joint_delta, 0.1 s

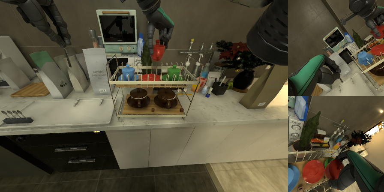R joints 132 2 -103 50 85 -106 82, 587 -56 390, -3 -5 -100, 71 -71 1, 54, tips 14 10 124, 23 79 125, 6 79 126, -10 43 56, -22 42 51. L joints 114 67 -56 124 74 -94 51, 442 228 437, 38 0 -93, -93 0 -38, 0, tips 14 -42 124, 24 -52 125, 6 -56 125, -10 -43 56, -22 -42 51. Torso joints 261. Base. Head 0 30. Camera 138 2 470, 81 0 -59, 0 -100 0

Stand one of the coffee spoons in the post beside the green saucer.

R466470490422475533462485t502523497i499490498m500488497r500500500l501499501 L500501501501502500500500t501485494i498508496m500508496r500501500l501501500 B500500500 E500500
